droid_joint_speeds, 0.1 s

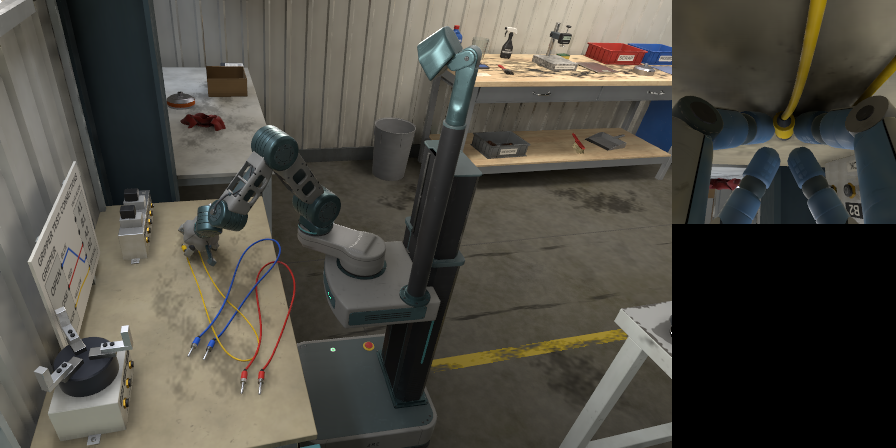R joints 35 -63 26 121 51 28 26, 567 -169 25, 24 -65 -72, 83 -24 50, 21, tips 0 -22 155, 22 0 155, 0 18 158, -18 0 158. Torso joints 500. Base. Camera 416 1074 928, -20 -80 -56, -98 19 7

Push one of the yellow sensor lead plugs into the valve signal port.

[0.00, 0.00, 0.00, 0.00, 0.00, 0.00, 0.00, 0.89, 0.000, 0.055, -0.021, -0.090, 0.000, -0.036, 0.000, -0.038, -0.040, 0.038, 0.000, -0.040, 0.000, 0.000, 0.000, 0.00]
